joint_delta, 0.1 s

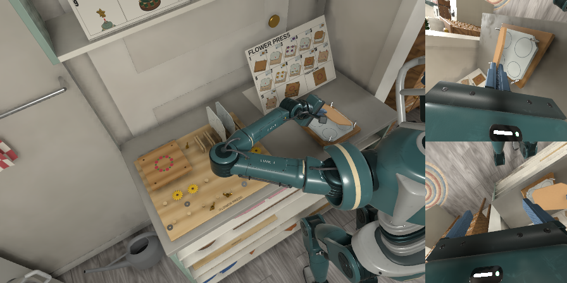R joints 155 51 -110 117 -41 102 -117, 287 -205 321, 0 0 -100, 0 100 0, 110. L joints 97 71 -98 132 -79 35 -103, 391 105 139, 28 -75 -60, -22 56 -80, 3. Torso joints 343. Base. Camera -301 538 980, 62 0 -79, -15 -98 -12

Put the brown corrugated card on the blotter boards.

L499488497497487497514497 B500500500
